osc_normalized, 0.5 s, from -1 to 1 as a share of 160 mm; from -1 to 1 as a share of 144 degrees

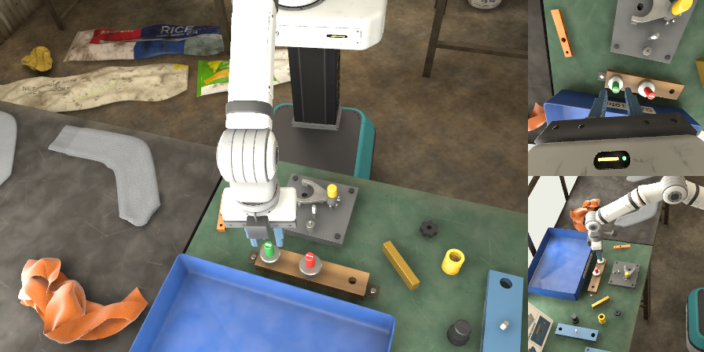R 745 71 96, 0 0 -100, -15 99 0, 32. Camera 1109 231 792, -56 -22 -80, -22 97 -12

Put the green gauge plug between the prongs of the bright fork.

[0.002, 0.000, -0.127, 0.000, 0.000, 0.000, 0.43]
